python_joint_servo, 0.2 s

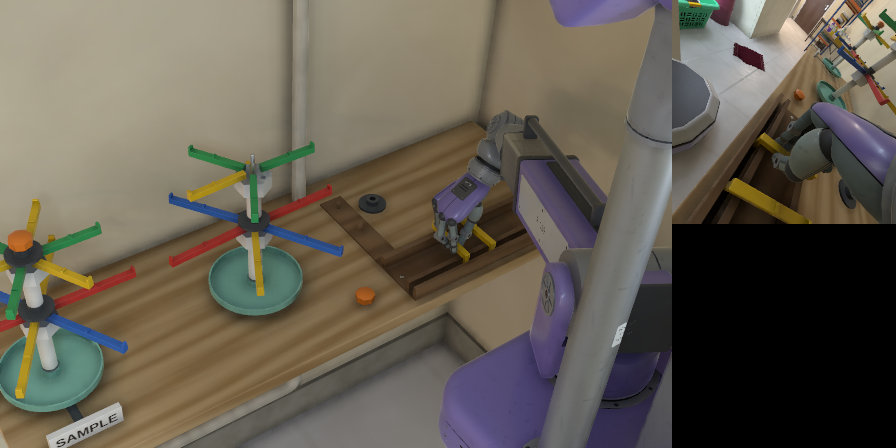R joints 30 73 117 31 -93 -125, 526 -178 43, -1 -1 -100, -1 100 -1, 7, tips 15 37 122, 23 59 122, 6 58 123, -8 29 72, -16 30 62. Torso joints 660. Base. Camera -457 808 1297, 61 -44 -66, -56 -83 3
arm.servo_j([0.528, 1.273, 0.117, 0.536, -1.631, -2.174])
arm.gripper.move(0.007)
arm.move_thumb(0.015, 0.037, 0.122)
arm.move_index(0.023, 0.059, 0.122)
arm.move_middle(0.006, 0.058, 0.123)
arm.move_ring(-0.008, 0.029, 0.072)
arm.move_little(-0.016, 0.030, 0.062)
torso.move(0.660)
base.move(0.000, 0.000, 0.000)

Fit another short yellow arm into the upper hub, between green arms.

arm.gripper.move(0.000)
arm.move_thumb(0.017, 0.057, 0.113)
arm.move_index(0.021, 0.049, 0.119)
arm.move_middle(0.006, 0.047, 0.118)
arm.move_ring(-0.008, 0.028, 0.068)
arm.move_little(-0.016, 0.030, 0.059)
